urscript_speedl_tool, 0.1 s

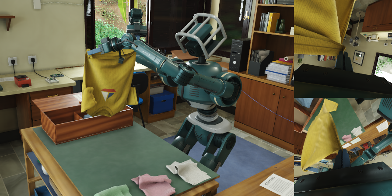R -46 251 1612, 6 79 -61, 99 0 11, 2. L -269 261 1438, -91 35 22, -24 -1 -97, 3. Base. Camera 764, 1 32 95, 100 -3 0

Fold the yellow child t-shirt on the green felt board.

speedl(in_tool([0.031, -0.019, -0.027, 0.04, -0.06, 0.02]), a=5) # right
rq_move(253) # right
speedl(in_tool([-0.009, -0.034, 0.028, -0.03, -0.08, -0.01]), a=5) # left
rq_move(248) # left
set_base([0.000, 0.000, 0.00])
